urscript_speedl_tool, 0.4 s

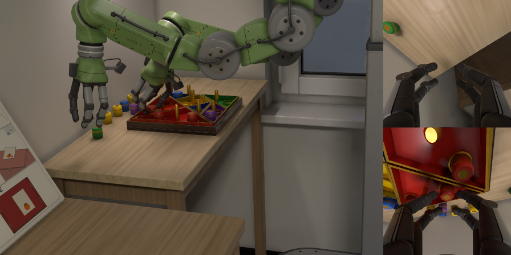R -158 550 1721, -35 88 32, -68 0 -74, 36, tips 18 -26 147, 18 26 146, -18 18 145, -18 -18 144. L -279 487 1432, -15 98 -9, 52 0 -86, 38, tips 18 27 147, 18 -27 146, -18 -27 146, -18 27 146. Base. Camera 1340, -2 34 94, 100 6 0

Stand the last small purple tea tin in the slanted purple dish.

speedl(in_tool([-0.004, 0.000, -0.010, 0.00, 0.00, 0.00]), a=5) # right
rq_move(178) # right
set_thumb([0.000, 0.000, 0.000]) # right
set_index([0.000, 0.000, 0.000]) # right
set_middle([0.000, 0.007, 0.002]) # right
set_ring([0.000, -0.007, 0.002]) # right
speedl(in_tool([0.000, 0.000, 0.000, 0.00, 0.00, 0.00]), a=5) # left
rq_move(178) # left
set_thumb([0.000, 0.000, 0.000]) # left
set_index([0.000, 0.000, 0.000]) # left
set_middle([0.000, 0.000, 0.000]) # left
set_ring([0.000, 0.000, 0.000]) # left
set_base([0.000, 0.000, 0.000])
